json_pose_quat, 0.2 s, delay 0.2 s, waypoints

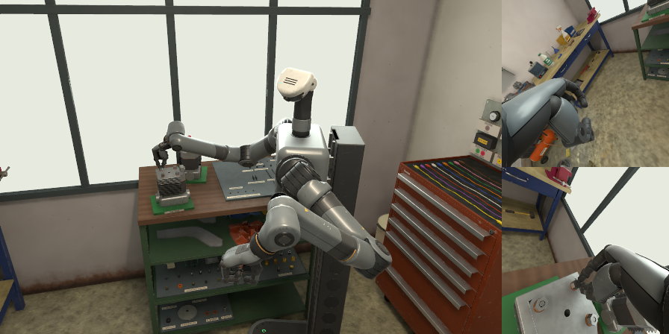R 665 -345 191, 0 -2 -100, 84 -55 1, 0, tips 14 39 121, 24 53 125, 6 44 67, -13 41 59. L 217 510 284, 0 0 -100, -98 19 0, 10, tips 18 -28 107, 26 -65 109, 6 -44 75, -13 -40 67. Camera 153 1247 957, 5 -90 -43, -100 -6 2
{"right": {"position": [0.665, -0.345, 0.191], "rotation": [0.009, 0.879, 0.476, -0.006], "gripper": 0.000, "thumb": [0.014, 0.039, 0.121], "index": [0.024, 0.053, 0.125], "middle": [0.006, 0.044, 0.067], "ring": [-0.013, 0.041, 0.059]}, "left": {"position": [0.217, 0.510, 0.284], "rotation": [0.001, -0.638, 0.770, 0.001], "gripper": 0.010, "thumb": [0.018, -0.028, 0.107], "index": [0.026, -0.065, 0.109], "middle": [0.006, -0.044, 0.075], "ring": [-0.013, -0.040, 0.067]}}

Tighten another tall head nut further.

{"right": {"position": [0.665, -0.340, 0.189], "rotation": [0.007, 0.878, 0.478, -0.007], "gripper": 0.014, "thumb": [0.017, 0.024, 0.124], "index": [0.025, 0.067, 0.125], "middle": [0.006, 0.044, 0.075], "ring": [-0.013, 0.040, 0.067]}, "left": {"rotation": [-0.001, -0.634, 0.773, -0.001], "gripper": 0.009, "thumb": [0.018, -0.028, 0.108], "index": [0.025, -0.065, 0.109], "middle": [0.006, -0.044, 0.074]}}
